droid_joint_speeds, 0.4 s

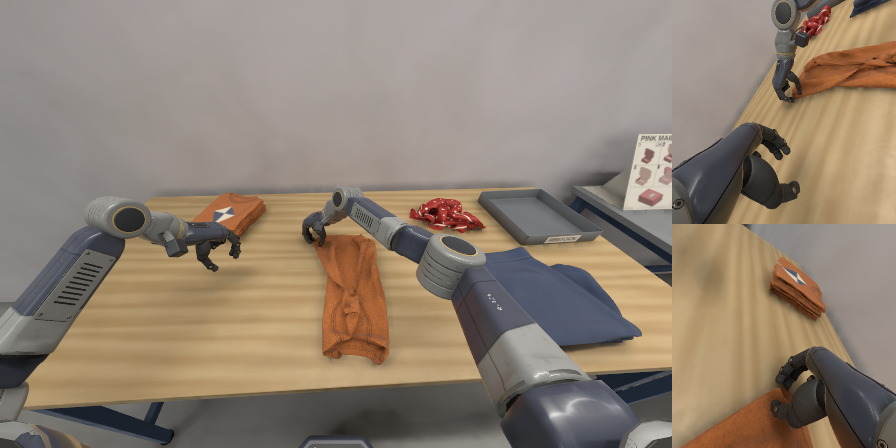R joints -6 78 -79 25 95 -52 -34, 673 71 836, -1 0 -100, 55 84 0, 23, tips 15 27 125, 24 65 125, 6 66 126, -10 40 66, -22 40 59. L joints 68 69 -66 97 79 -79 -14, 499 288 943, 0 0 -100, -81 58 0, 39, tips 15 -20 125, 23 -74 125, 6 -74 125, -10 -40 66, -22 -39 60. Torso joints 515. Base. Head 0 40. Camera 119 1 1385, 76 0 -65, 0 -100 0

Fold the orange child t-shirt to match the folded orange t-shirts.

[0.05, -0.01, -0.01, 0.07, -0.02, 0.00, 0.02, 0.92, 0.000, 0.017, 0.000, 0.000, -0.016, 0.000, 0.000, -0.018, 0.000, 0.000, 0.000, 0.000, 0.000, 0.000, 0.000, 0.00, 0.00, 0.00, 0.00, 0.00, 0.00, 0.00, 0.58, 0.000, 0.000, 0.000, 0.000, 0.000, 0.000, 0.000, 0.000, 0.000, 0.000, 0.000, 0.000, 0.000, 0.000, 0.000, 0.000, 0.000, 0.000, 0.000, 0.00, 0.00]
